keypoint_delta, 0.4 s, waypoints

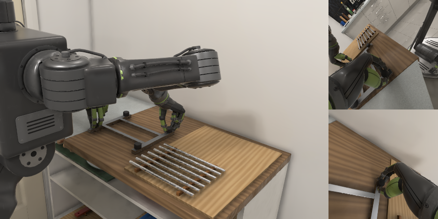R 40 490 1054, 0 100 0, 79 0 61, 19, tips 15 30 124, 24 64 125, 6 63 124, -10 43 56, -22 42 51. L -247 490 1070, 0 100 0, -63 0 78, 19, tips 14 -30 124, 24 -63 125, 6 -63 125, -10 -43 56, -22 -42 51. Base. Camera 524, 1 37 93, 100 -4 0

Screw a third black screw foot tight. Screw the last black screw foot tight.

R500500503508500527493500470t503515496i498490497m500496499r500500500l501500501 L501500501527500493472500507t501487496i498508498m500507498r500499500l500500500 B500500500
